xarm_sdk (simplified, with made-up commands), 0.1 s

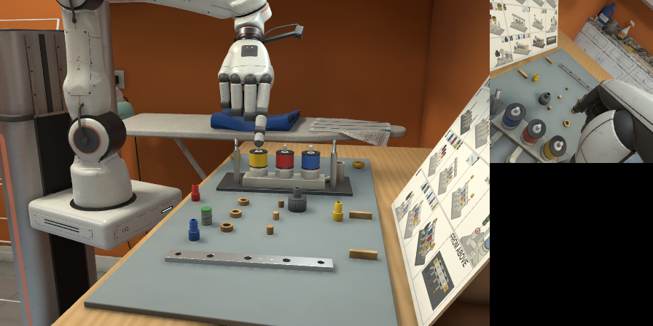R 509 41 139, 1 0 -100, 45 -89 0, 97, tips 21 -15 175, 23 144 178, 8 63 110, -14 58 93, -30 56 84. Base. Camera 957 -792 320, -48 84 -26, 87 50 -1
arm.set_servo_cartesian([509.2, 41.0, 139.1, -179.9, -0.5, 26.9])
arm.set_gripper_position(605)
arm.move_thumb(21.4, -15.0, 175.4)
arm.move_index(23.3, 143.8, 177.9)
arm.move_middle(7.7, 62.6, 110.3)
arm.move_ring(-14.3, 57.6, 93.4)
arm.move_little(-30.4, 55.8, 84.3)
base.move(0.0, 0.0, 0.0)

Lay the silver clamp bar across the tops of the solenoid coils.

arm.set_servo_cartesian([509.2, 41.0, 139.0, -179.9, -0.5, 26.9])
arm.set_gripper_position(611)
arm.move_thumb(21.1, -16.2, 175.0)
arm.move_index(21.3, 148.6, 176.0)
arm.move_middle(9.1, 61.1, 106.2)
arm.move_ring(-14.4, 57.7, 93.7)
arm.move_little(-30.0, 55.6, 83.9)
